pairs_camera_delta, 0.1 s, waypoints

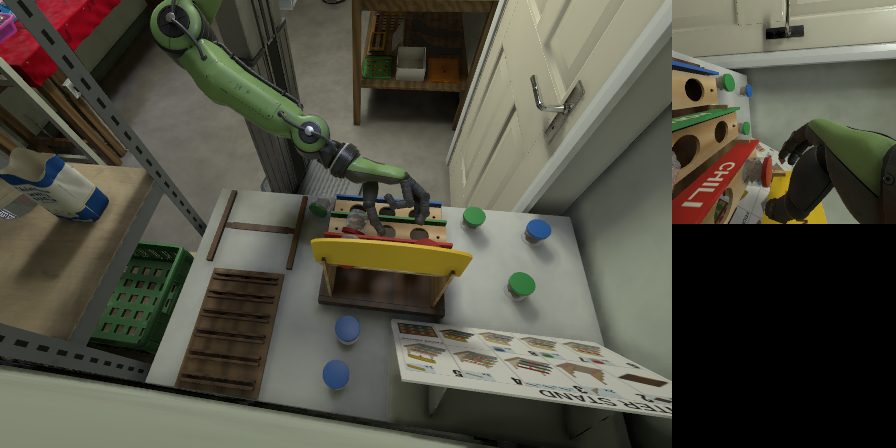R 117 -2 600, 31 95 9, 95 -30 -11, 56, tips 15 11 124, 24 82 126, 6 82 125, -10 40 66. Base. Camera 741, -6 -52 -85

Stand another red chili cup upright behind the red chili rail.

position x=-32 y=-2 z=-5 rotation rx=+9.8 ry=-1.6 rz=-0.6 grip=-1 thumb thumb_x=+0 thumb_y=-1 thumb_z=+0 index index_x=+0 index_y=+0 index_z=+0 middle middle_x=+0 middle_y=+0 middle_z=+0 ring ring_x=+0 ring_y=+0 ring_z=+0 | base forward=+0 left=+0 turn_left=+0.1
